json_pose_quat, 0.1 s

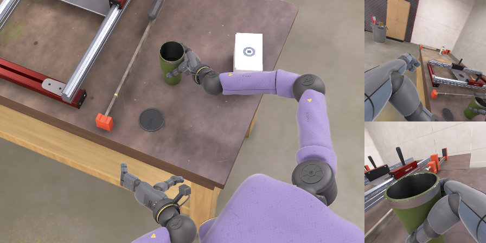R 635 -473 96, 75 28 -60, 36 -93 2, 74, tips 16 -8 105, 26 82 107, 7 82 107. L 396 -39 379, 36 -76 -54, -91 -41 -3, 83, tips 17 31 90, 26 -113 92, 7 -113 92. Camera 29 376 1794, 24 -36 -90, -83 -56 0
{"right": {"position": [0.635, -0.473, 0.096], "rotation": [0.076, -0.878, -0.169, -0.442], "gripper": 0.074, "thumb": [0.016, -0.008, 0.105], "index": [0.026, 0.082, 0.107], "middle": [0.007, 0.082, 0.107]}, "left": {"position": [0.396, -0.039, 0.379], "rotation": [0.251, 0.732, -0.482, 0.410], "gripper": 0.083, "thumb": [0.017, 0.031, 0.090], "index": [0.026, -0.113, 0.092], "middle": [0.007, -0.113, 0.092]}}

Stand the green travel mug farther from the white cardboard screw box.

{"right": {"position": [0.634, -0.472, 0.103], "rotation": [0.077, -0.877, -0.169, -0.442], "gripper": 0.059, "thumb": [0.017, 0.010, 0.108], "index": [0.026, 0.064, 0.106], "middle": [0.007, 0.071, 0.107]}, "left": {"position": [0.397, -0.040, 0.379], "rotation": [0.252, 0.732, -0.482, 0.411]}}
